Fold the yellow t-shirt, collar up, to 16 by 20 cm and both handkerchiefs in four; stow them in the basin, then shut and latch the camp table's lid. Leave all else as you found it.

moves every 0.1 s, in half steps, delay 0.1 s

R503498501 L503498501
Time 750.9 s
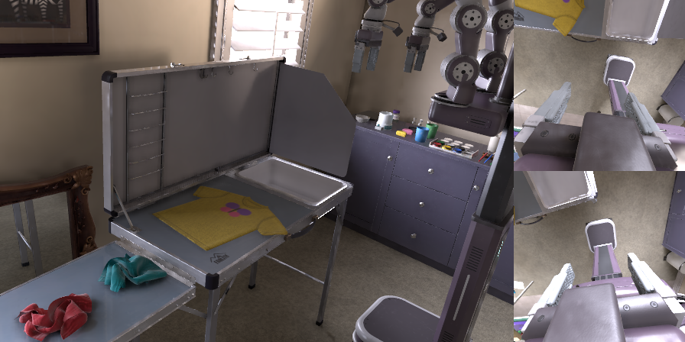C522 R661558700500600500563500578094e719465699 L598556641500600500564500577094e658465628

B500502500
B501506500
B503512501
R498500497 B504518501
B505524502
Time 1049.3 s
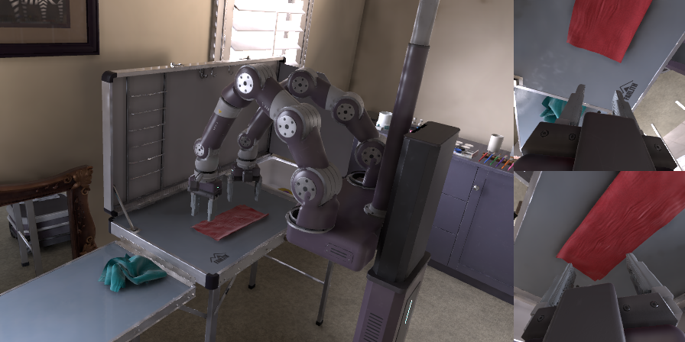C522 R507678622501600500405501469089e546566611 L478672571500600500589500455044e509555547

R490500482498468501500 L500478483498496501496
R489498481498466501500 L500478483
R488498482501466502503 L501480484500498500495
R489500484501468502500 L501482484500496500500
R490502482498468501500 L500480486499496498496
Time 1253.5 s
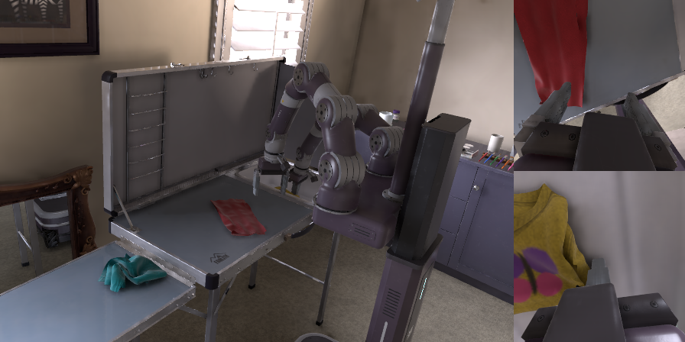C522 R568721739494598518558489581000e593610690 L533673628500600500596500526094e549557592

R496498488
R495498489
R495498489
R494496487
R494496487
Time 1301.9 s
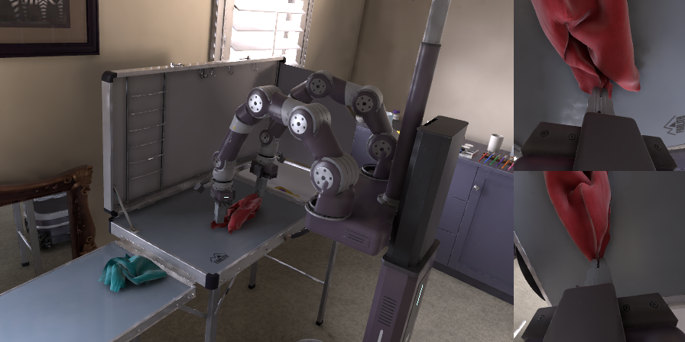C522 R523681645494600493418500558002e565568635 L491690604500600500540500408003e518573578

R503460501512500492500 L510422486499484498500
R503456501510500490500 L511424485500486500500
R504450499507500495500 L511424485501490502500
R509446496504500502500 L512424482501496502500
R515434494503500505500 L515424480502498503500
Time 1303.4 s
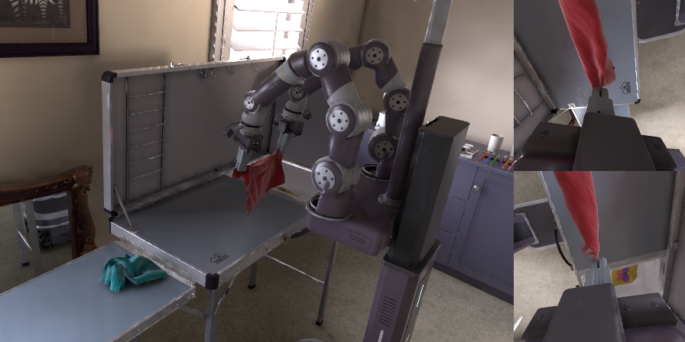C522 R538632636484599505420484557002e602537618 L505634589487599511549516414003e554536547

L504492499
L500498500
hold
hold
hold
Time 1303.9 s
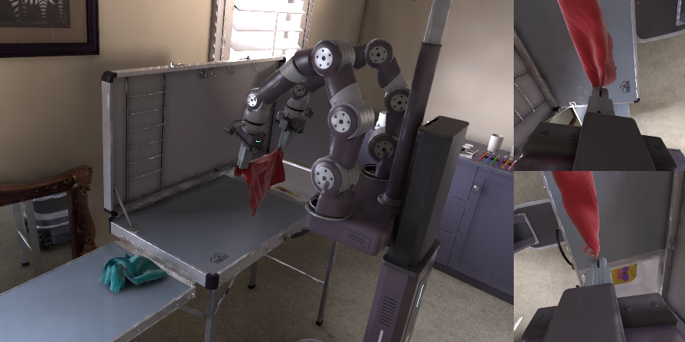C522 R538631636484599505420484557002e603537618 L505634589487598511549516414003e555535546

hold
hold
hold
hold
hold
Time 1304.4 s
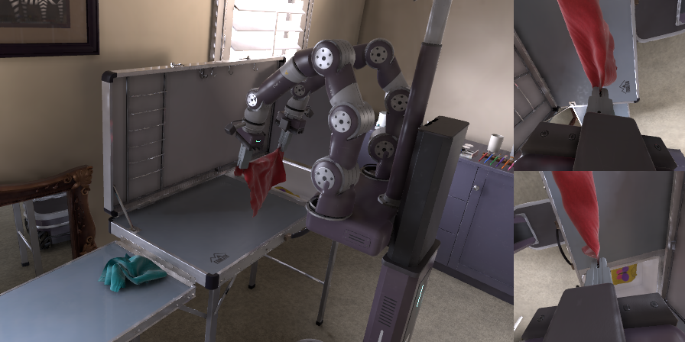C522 R538631636484599505420484557002e603537618 L505634589487599511549516414003e555535546

hold
hold
hold
hold
hold
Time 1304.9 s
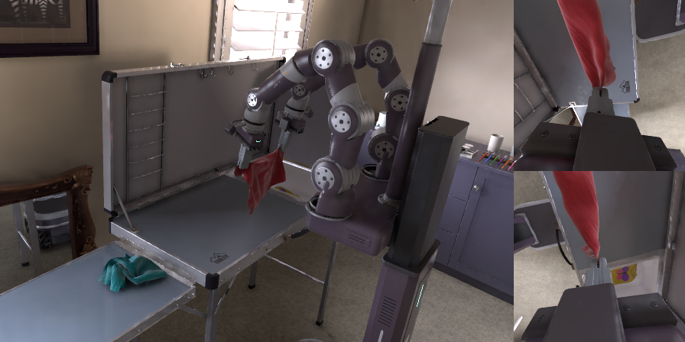C522 R538631636484599505420484557002e603537618 L505634589487599511549516414003e555535546

hold
hold
hold
hold
R498510504 L495508503499500498500
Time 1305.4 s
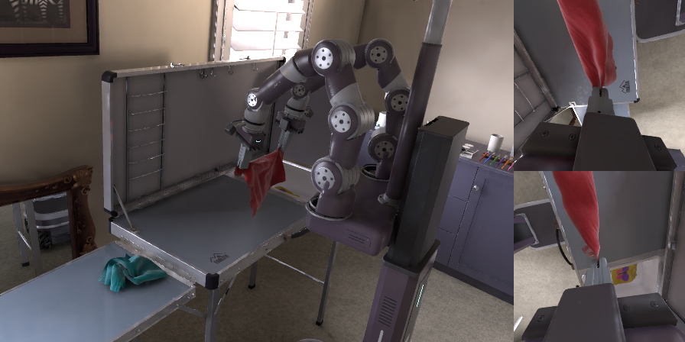C522 R538631636484599505420484557002e603537618 L505634589487598511549516414003e555535546

R491522508499500498500 L491522508498500497500
R483536514497500495500 L483534514497500495500
R478544518498500494500 L477540516497500495500
R475546520498500494500 L474544518497500495500
R474544518499500496500 L472544519497500495500
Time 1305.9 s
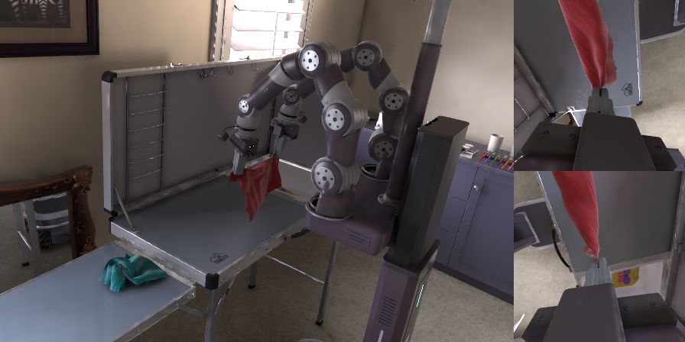C522 R533641640489599503419489558002e592542622 L500643593491599508549511414003e545540554

R474542518499500496500 L472542519497500495500
R472542519499500496500 L472542519495500496500
R473542521499500496500 L472542519496500498500
R473542521499500496500 L472540519498500497500
R472542519499500496500 L472542519
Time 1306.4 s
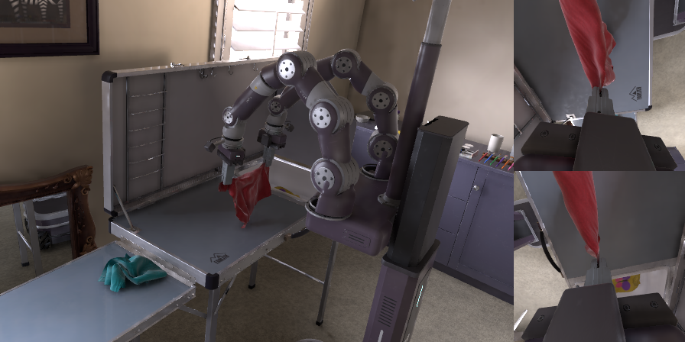C522 R525653646494600501419495558002e578551628 L492655598496600503550505413003e532549564

R472542519 L472542519499500498500
R473544521501500497500 L472542519499500498500
R473542521 L470540520499500498500
R472542519499500498500 L470542520499500498500
R472542519499500498500 L472542519499500498500
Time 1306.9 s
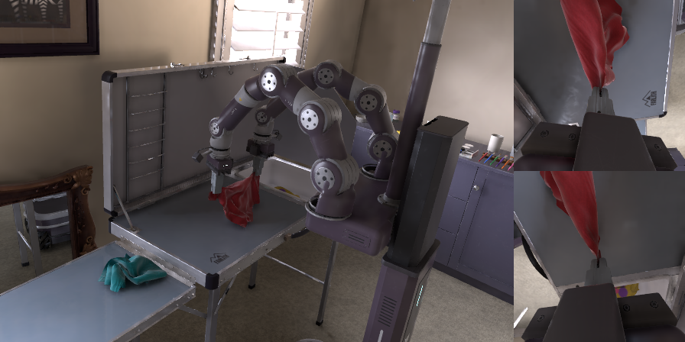C522 R517665651498600500418498558002e567562634 L484667604499600501550501413003e522560572

R472542519499500498500 L472540519499500498500
R472542519 L470540520497500499500
R473542521500500500500 L470542520
R471540522 L472542519501500502500
R471540522 L472540519
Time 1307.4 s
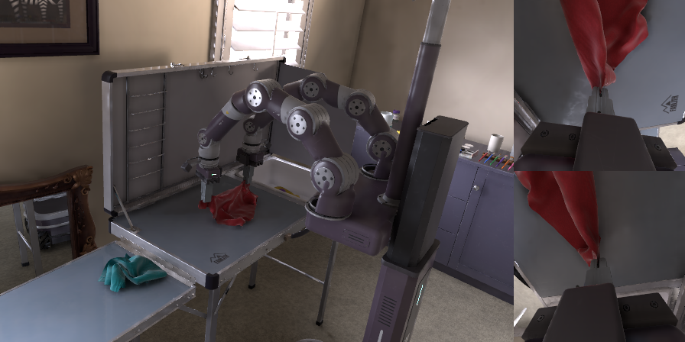C522 R509677657500600499418500558002e559576638 L476679610501600499550499413003e514574577

R470540520 L470540520
R472542519 L470540520
R472540519 L470540520
R477532516 L478532518
R482522512 L485522513
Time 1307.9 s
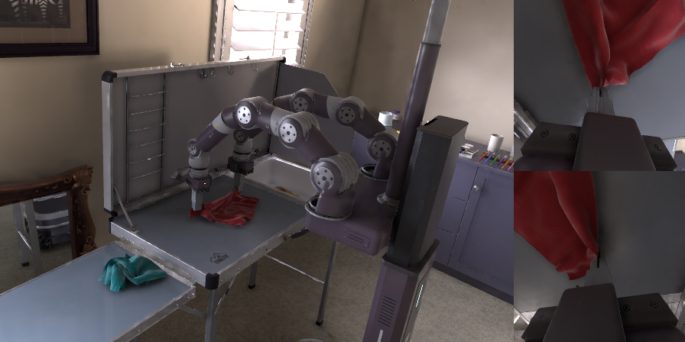C522 R501688663500600499418500558002e553590642 L468690615501600500550499413003e509588581

R492512506 L492510506
hold
hold
hold
R503498501500500500526
